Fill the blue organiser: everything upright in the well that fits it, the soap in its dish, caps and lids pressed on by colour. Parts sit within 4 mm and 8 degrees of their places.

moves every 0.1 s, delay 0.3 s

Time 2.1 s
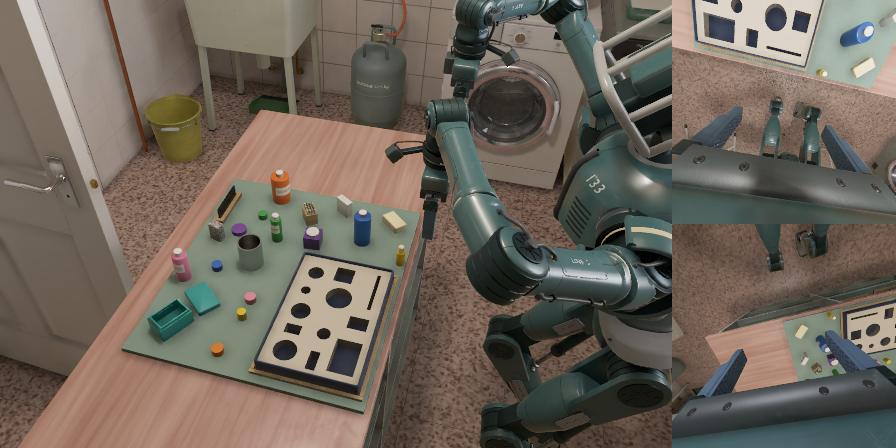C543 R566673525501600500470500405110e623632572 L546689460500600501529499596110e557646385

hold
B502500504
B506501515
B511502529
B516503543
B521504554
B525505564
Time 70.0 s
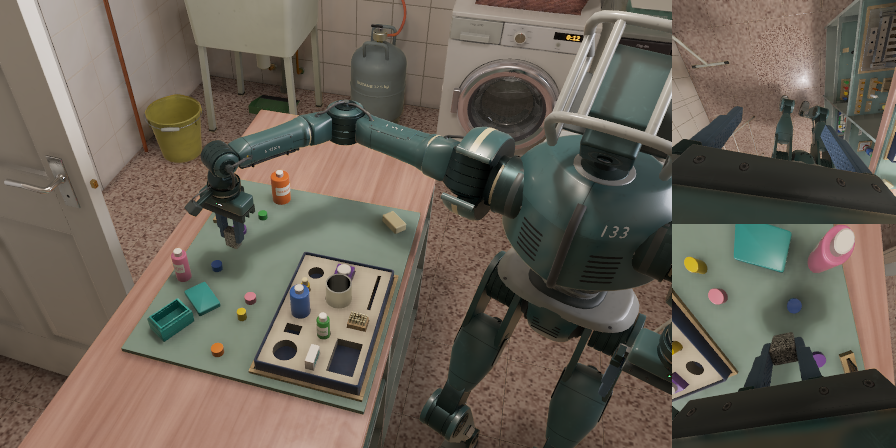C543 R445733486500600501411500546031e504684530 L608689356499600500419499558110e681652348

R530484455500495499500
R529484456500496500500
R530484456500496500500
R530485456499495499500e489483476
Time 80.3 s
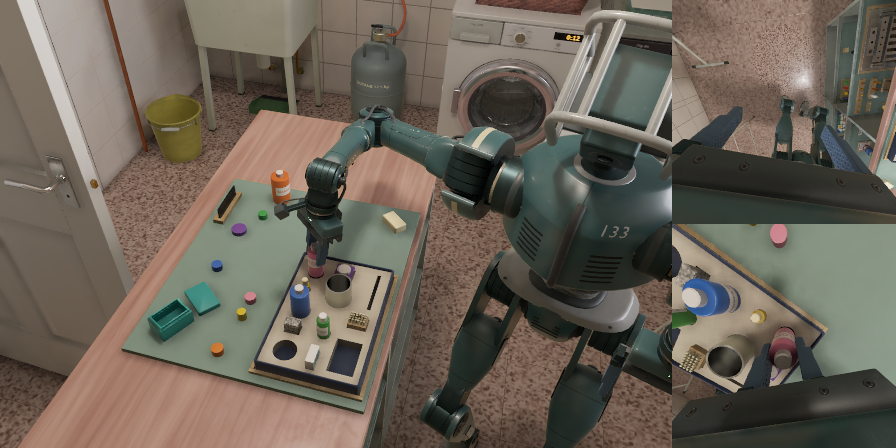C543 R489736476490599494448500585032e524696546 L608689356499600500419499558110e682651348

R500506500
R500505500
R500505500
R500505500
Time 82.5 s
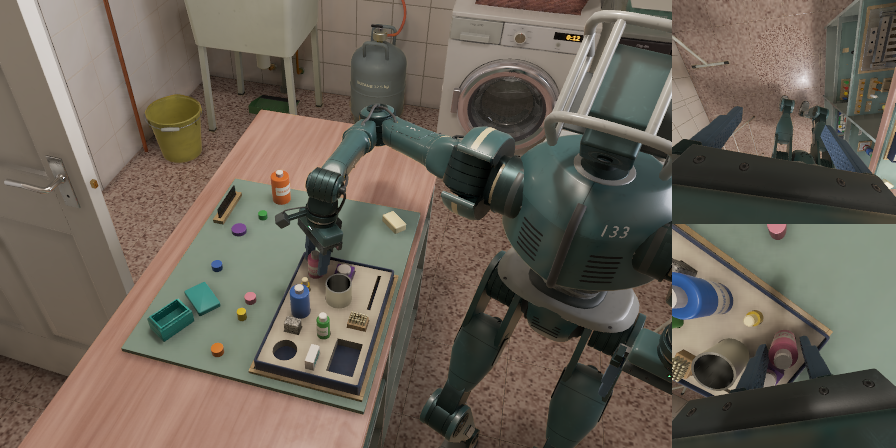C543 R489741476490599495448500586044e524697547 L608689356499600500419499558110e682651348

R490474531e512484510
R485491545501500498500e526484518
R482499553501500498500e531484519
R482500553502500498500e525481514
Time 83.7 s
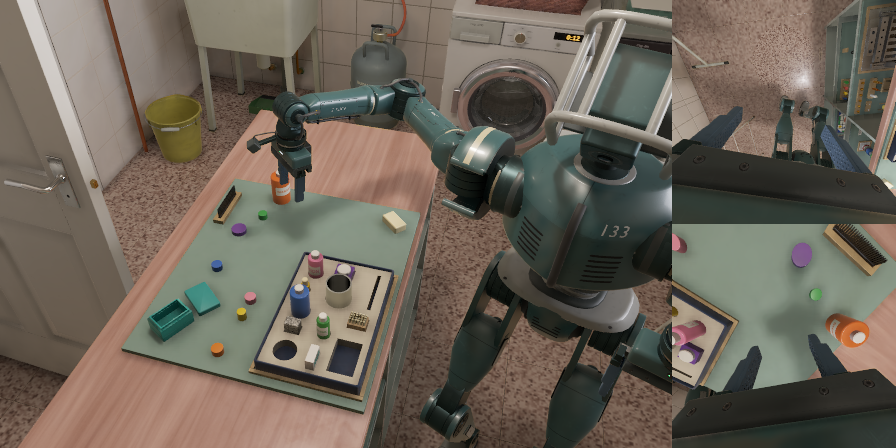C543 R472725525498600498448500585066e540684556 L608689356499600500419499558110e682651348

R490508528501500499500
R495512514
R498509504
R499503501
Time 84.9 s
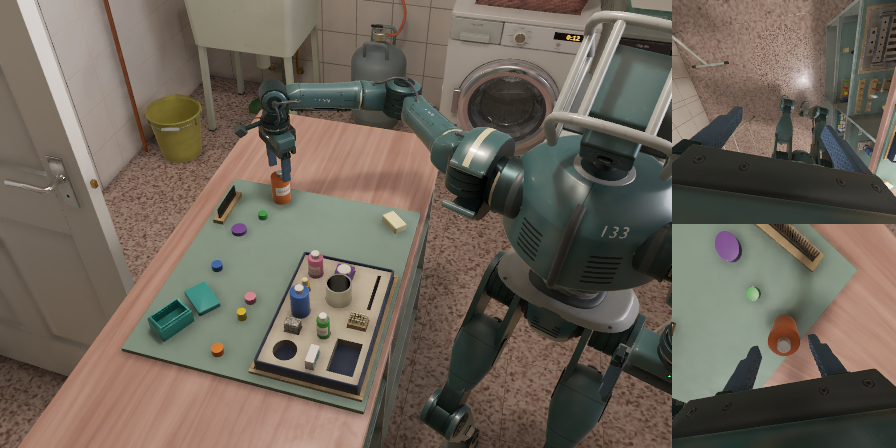C543 R464735547501600500448500586066e538684556 L608689356499600500419499558110e682651348

R500509500e501503500
Re501501500
hold
R500500500500500500494
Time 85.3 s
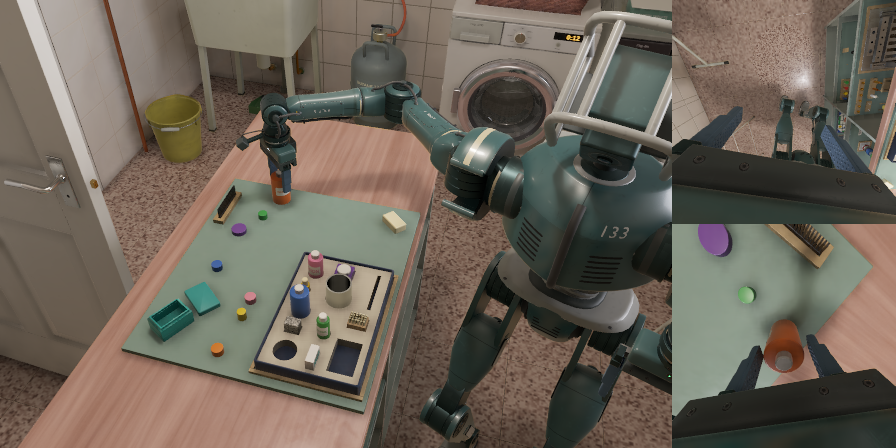C543 R464742547501600500448500586052e538686556 L608689356499600500419499558110e682651348

hold
hold
R500489498
R500478493
R501470481
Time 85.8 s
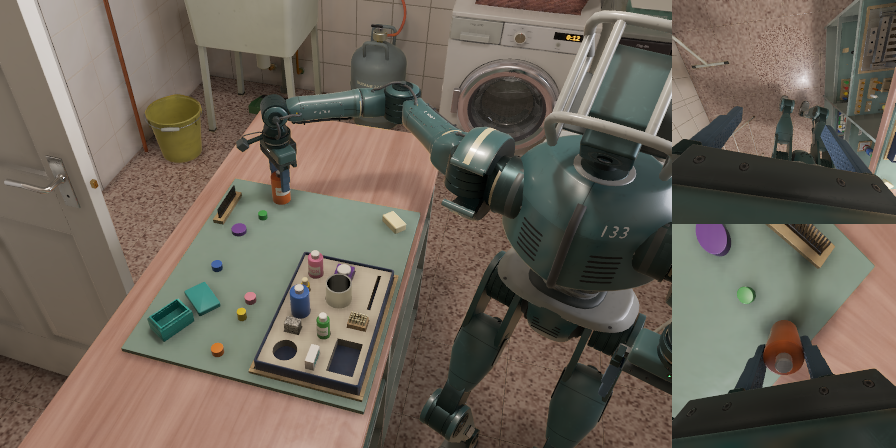C543 R464742547501600500448500586046e538686555 L608689356499600500419499558110e682651348

R503468468e494495498
R504473457500499500500e492497497
R504480452e489493496
R504485449500499500500e486488495
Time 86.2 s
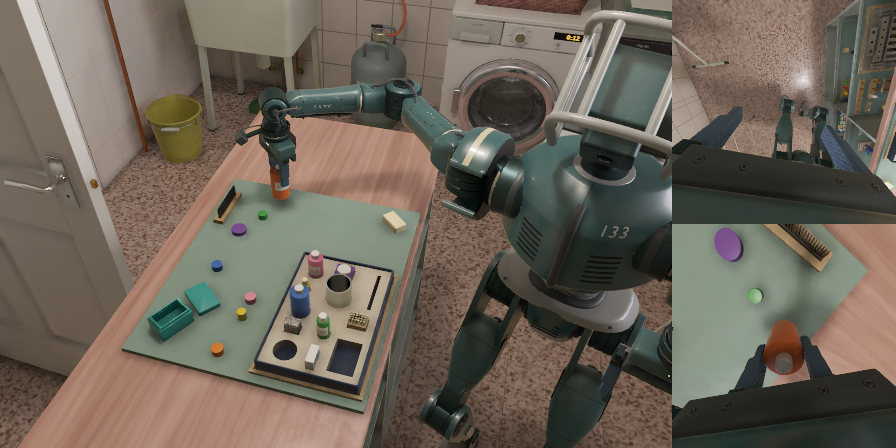C543 R464732542501600500449500586046e537684555 L608689356499600500419499558110e682651348

R504488447500499500500
R504491447
R504492448500499500500
R504491448
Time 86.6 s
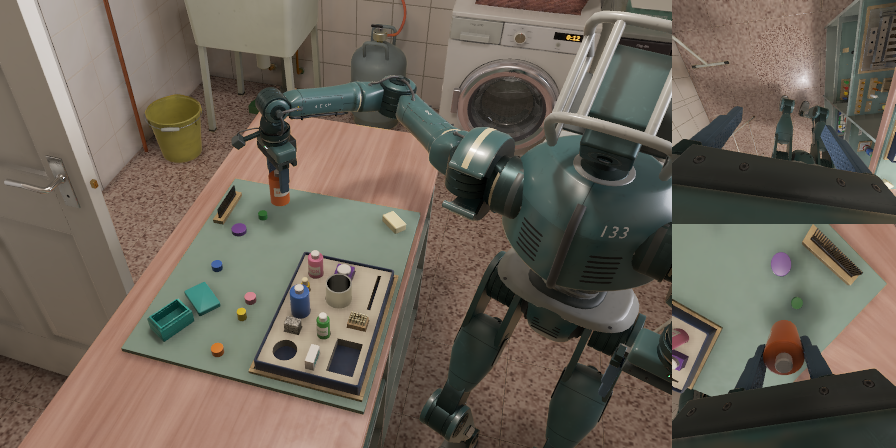C543 R466724521500600501447499585046e532680553 L608689356499600500419499558110e682651348

R505491447499499500500e473502482
R505492447499499500500e471503479
R504492448500499500500e470502476
R504491447500498500500
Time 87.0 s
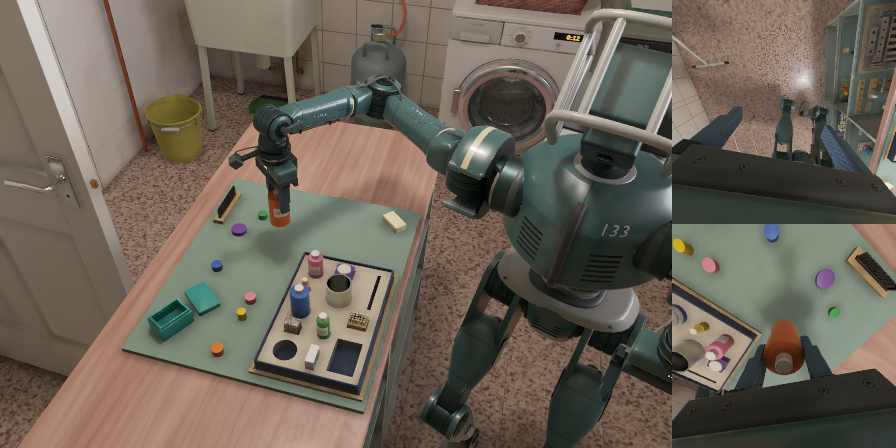C543 R469720495500600501446499584046e521679546 L608689356499600500419499558110e682651348

R504491447
R504491447
R504492448499499500500
R505492448
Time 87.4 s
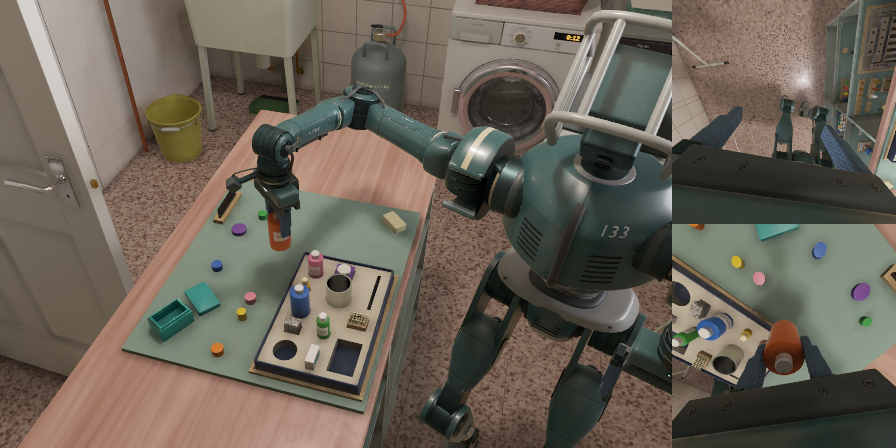C543 R470717475500600501444499583046e508679534 L608689356499600500419499558110e682651348

R505493447500499500500
R504497447500499500500
R504504448e483498457 Le500501500
R504515452499499500500
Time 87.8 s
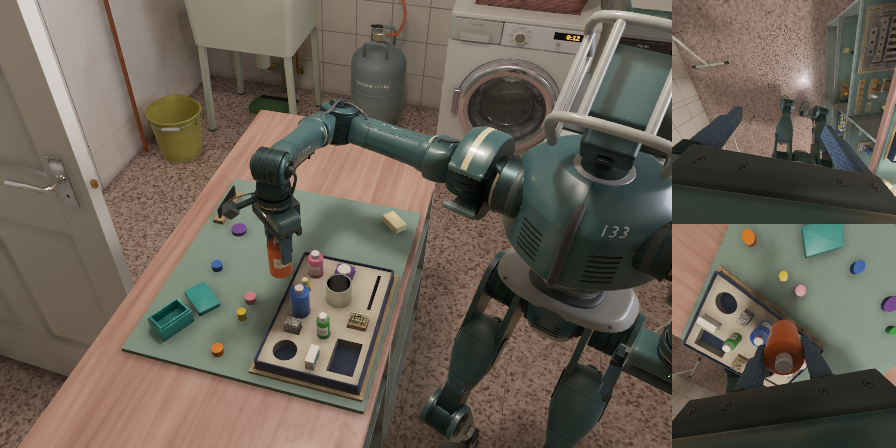C543 R472714452500600501444499583046e496679517 L608689356499600500419499558110e682651348

R503525458
R502536470500499500500
R501539482
R500532493
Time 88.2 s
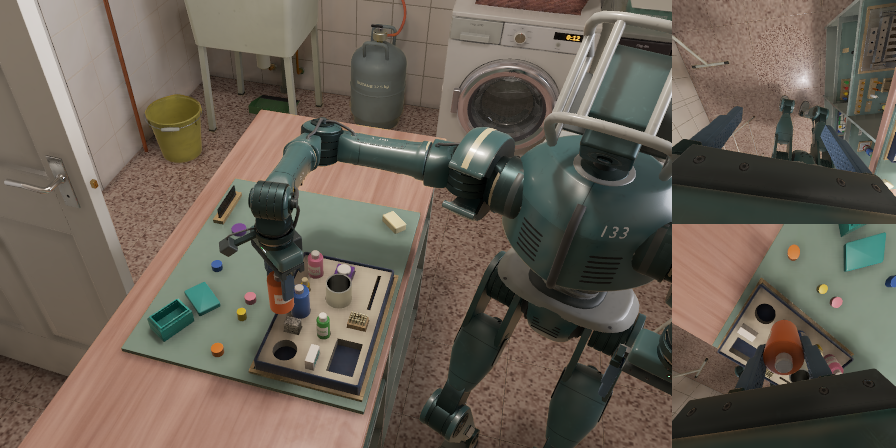C543 R474718431500600501442499582046e491680500 L608689356499600500419499558110e682651348

R500522498
R500511500
hold
hold
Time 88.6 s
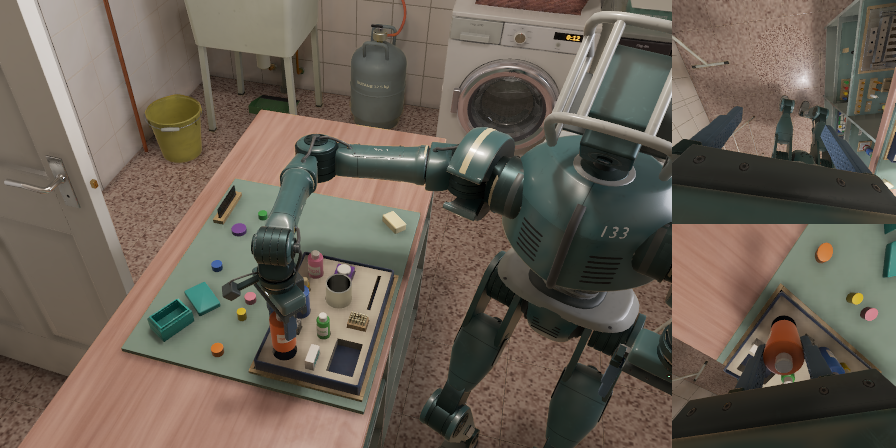C543 R475732424500600501442499581046e490684496 L608689356499600500419499558110e682651348

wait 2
R500500500
R500501500
R501503501
R501504501
R500505500
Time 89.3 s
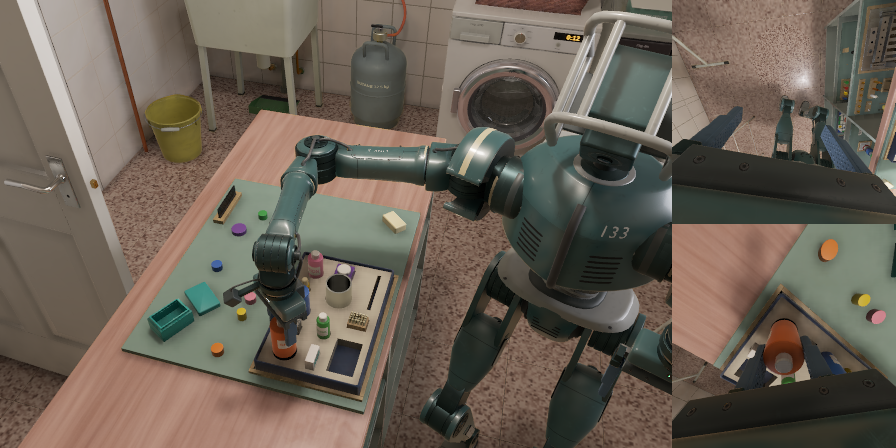C543 R475734424500600501442499581046e490684496 L608689356499600500419499558110e682651348

R500505500
R500505500
R500505500
R500505500
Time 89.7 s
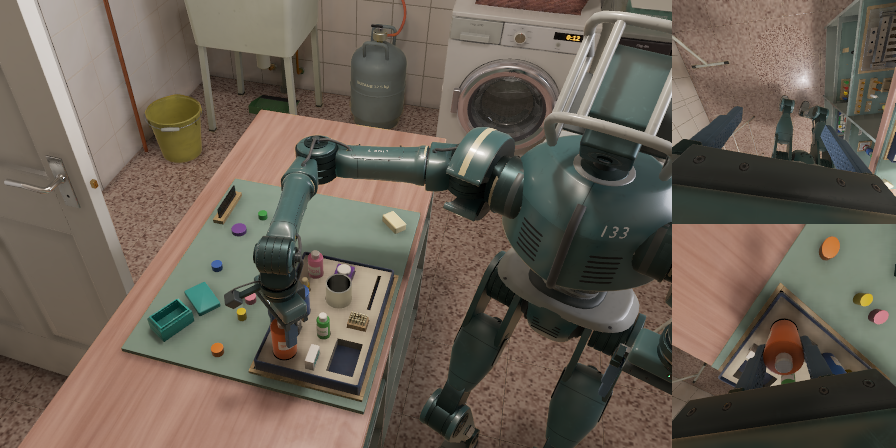C543 R475736424500600501442499581046e490685497 L608689356499600500419499558110e682651348

R500506500
R500506500
R500505500
R500505500
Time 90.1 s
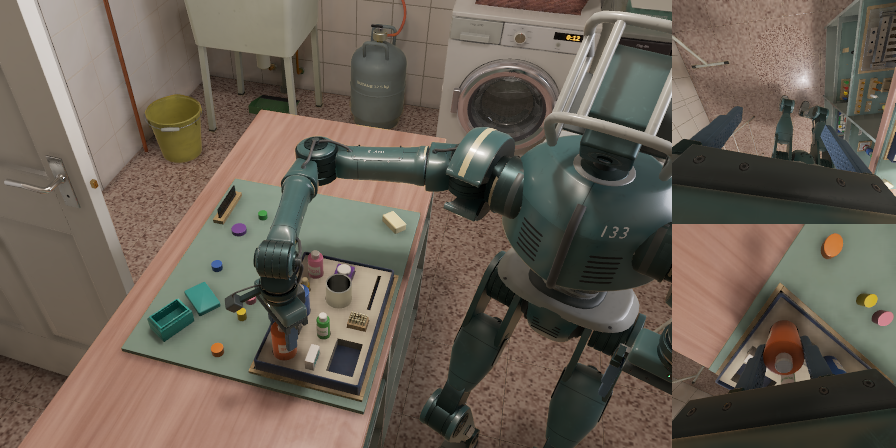C543 R475739424500600501442499581046e490685497 L608689356499600500419499558110e682651348

hold
hold
R500501500500500500512
hold
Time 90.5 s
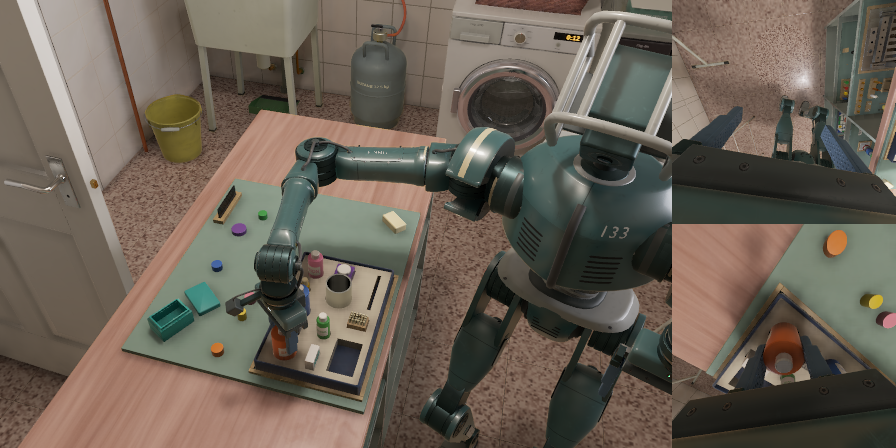C543 R475741424500600501442499581046e490686497 L608689356499600500419499558110e682651348

R500500500
hold
hold
hold
